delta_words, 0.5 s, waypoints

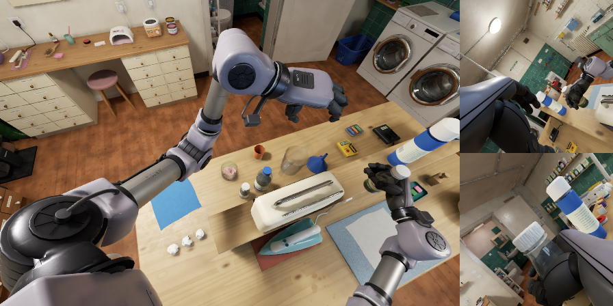R 452 521 253, -62 16 77, 77 -7 63, 0, tips 15 37 121, 21 54 123, 5 44 119, -11 49 120, -31 63 108. L 194 314 286, 45 87 22, -89 41 21, 63, tips 15 -8 125, 24 -86 125, 5 -86 125, -14 -86 122, -36 -85 110. Base. Camera 921, 0 86 51, 100 0 0

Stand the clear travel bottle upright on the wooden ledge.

R left 20 down 49 away 48 tipnear 1 cw 3 tipright 1t501514496i500492497m500499499r500498499l497499500 L right 0 open 1t500500500i500500500m500500500r500501500l500500500
